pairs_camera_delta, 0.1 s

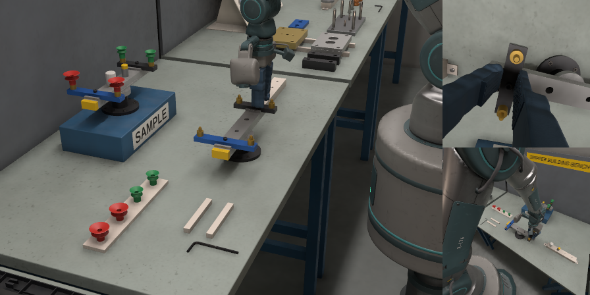R 95 -117 1587, 1 88 47, -41 43 -80, 20. Base. Camera 744, -1 -88 -47

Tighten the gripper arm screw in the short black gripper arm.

position x=+3 y=-1 z=+3 rotation rx=-0.1 ry=-2.2 rz=-1.2 | base forward=+0 left=+0 turn_left=+0.0
